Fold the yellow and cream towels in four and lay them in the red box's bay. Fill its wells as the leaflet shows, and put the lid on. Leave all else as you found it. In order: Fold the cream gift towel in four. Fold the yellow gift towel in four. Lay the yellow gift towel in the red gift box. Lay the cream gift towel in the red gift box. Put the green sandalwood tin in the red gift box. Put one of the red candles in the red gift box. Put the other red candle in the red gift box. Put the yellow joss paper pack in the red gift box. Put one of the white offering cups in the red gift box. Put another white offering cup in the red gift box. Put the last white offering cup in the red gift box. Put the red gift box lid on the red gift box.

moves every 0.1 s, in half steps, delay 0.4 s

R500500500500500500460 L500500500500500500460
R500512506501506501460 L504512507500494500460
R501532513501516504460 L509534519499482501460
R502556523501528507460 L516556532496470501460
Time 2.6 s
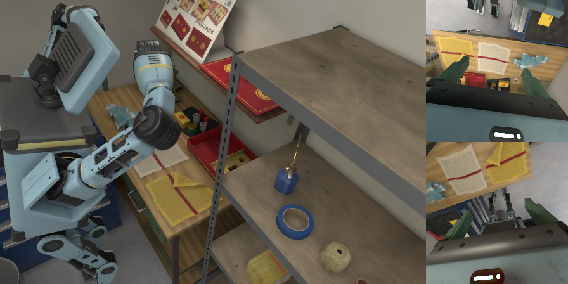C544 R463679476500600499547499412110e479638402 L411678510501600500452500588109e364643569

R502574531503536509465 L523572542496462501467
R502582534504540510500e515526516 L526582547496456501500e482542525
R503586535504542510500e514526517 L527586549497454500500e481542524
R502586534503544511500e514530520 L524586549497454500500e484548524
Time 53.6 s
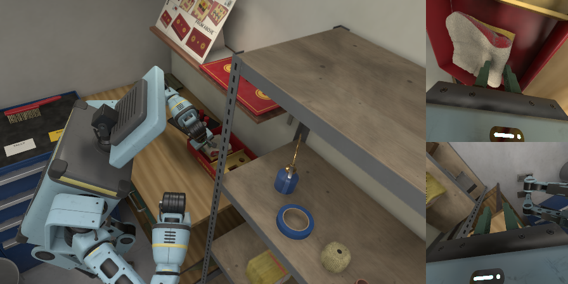C544 R491763392500600499401500483026e483733320 L519784534528589537427544448028e455722572

L484440532482488504500
L478466564473478498500
L473488586468472492500
L472498590466468488500
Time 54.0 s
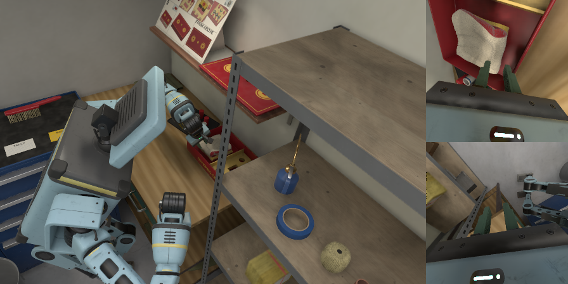C544 R491763392500600499401500483026e483733320 L515771533525591533426540446035e452718574

L473502588466468488500
L475502587468470489500
L475502587468470489500
L475504587468470489500
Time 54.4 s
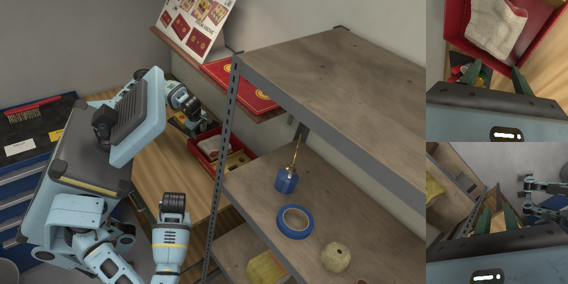C544 R491763392500600499401500483026e483733320 L509767550525595517441528424062e431720582

L476512583471472489500
L479524574475474491500
L486534549483484494500
L495538518
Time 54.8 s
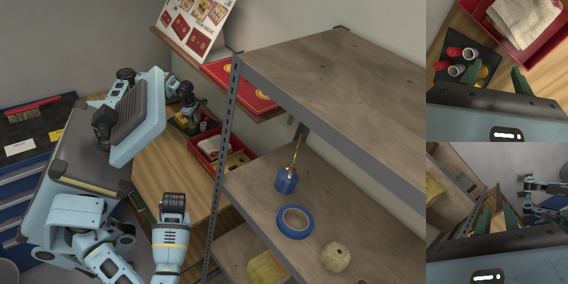C544 R491763392500600500401500483026e483733320 L503768569531595499463511408062e411722585

L501526501499498499500
L501510499
hold
hold
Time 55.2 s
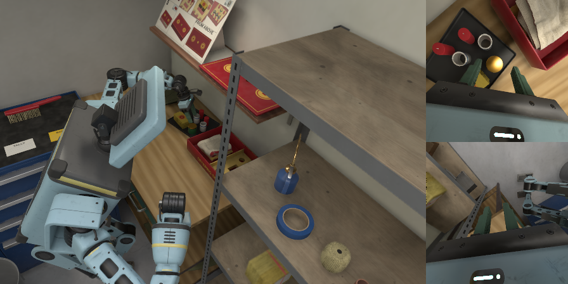C544 R491763392500600499401500483026e483733320 L500774580536593491474500403062e403723584

L503518500
L507538499
L507548499
L503552500
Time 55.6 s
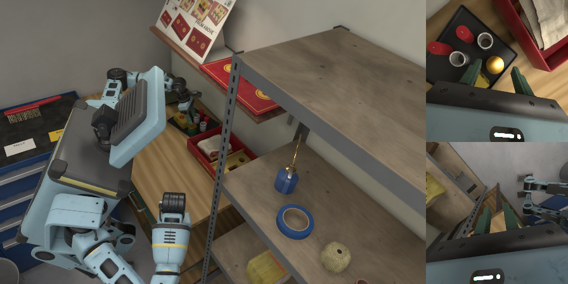C544 R491763392500600499401500483026e483733320 L500776580537593491475500403062e403723584

L500544500
L500532500
L500518500
hold
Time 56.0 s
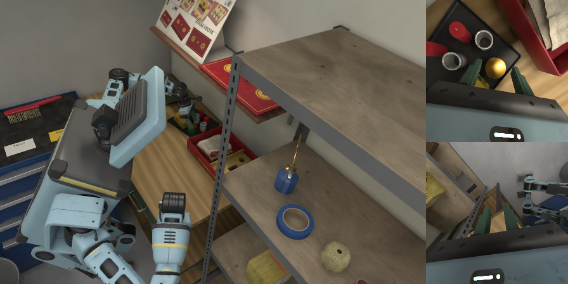C544 R491763392500600499401500483026e483733320 L501785580536593491475500403062e405723584

hold
L500500500500500500496
hold
L500500500500500500496
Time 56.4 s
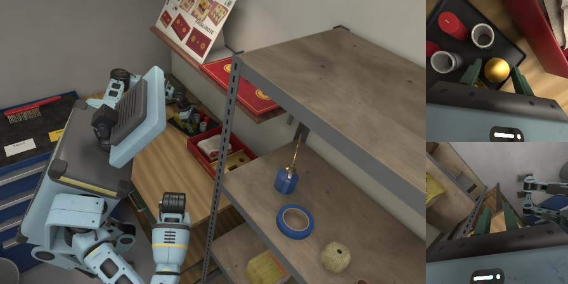C544 R491763392500600499401500483026e483733320 L501790580536593491475500403062e406723584

L500500500500500500496
L500500500500500500496
L500500500500500500496
L500500500500500500496
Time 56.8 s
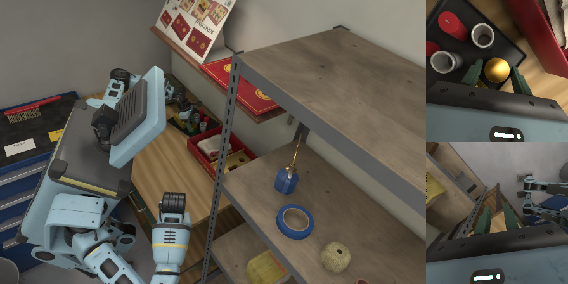C544 R491763392500600499401500483026e483733320 L501790580536593491475500403056e406723584

L500500500500500500496
L500500500500500500496
hold
hold
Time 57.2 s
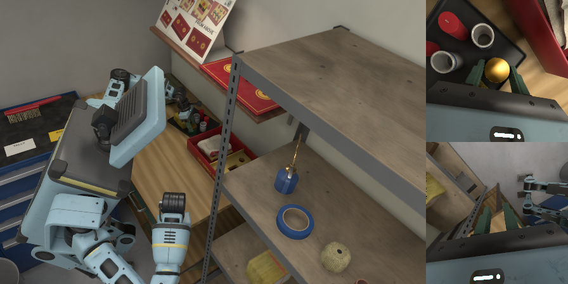C544 R491763392500600499401500483026e483733320 L501790580536593491475500403047e406723584

L500500500500500500496
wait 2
L500476500
L500450500
L501426499
L507414493500498503500
L528420474500492503500
L552440453500486500500
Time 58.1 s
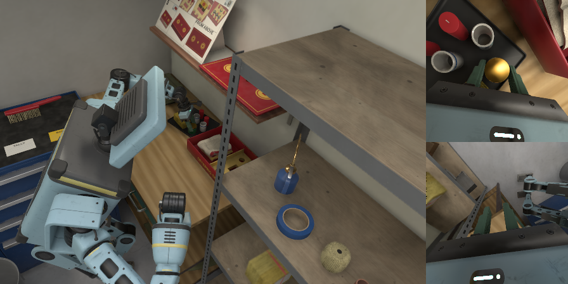C544 R491763392500600499401500483026e483733320 L501785580537593491475500403046e405723584

L573468437500482500500
L583490427500478500500
L587500423500476500500
L586502422500476500500e608494478
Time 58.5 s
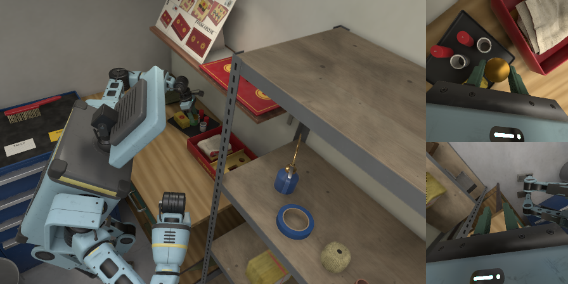C544 R491763392500600499401500483026e483733320 L506770576536593492479500402046e411722585

L587500420500476500500
L587498423501476499500
L584502423500476500500
L586500422500476500500
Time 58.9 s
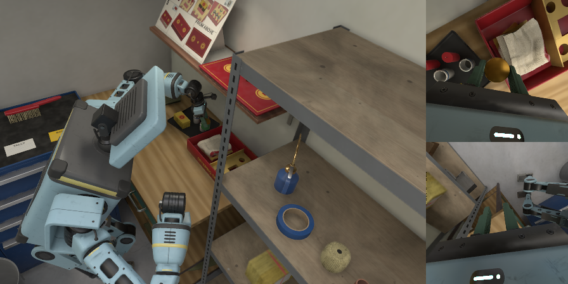C544 R491763392500600499401500483026e483733320 L526767558536593499498500400046e433722582

L586500422500478500500
L586500422501478499500e594492425
L584500423501476499500e590490415
L586500425501476499500e582494406
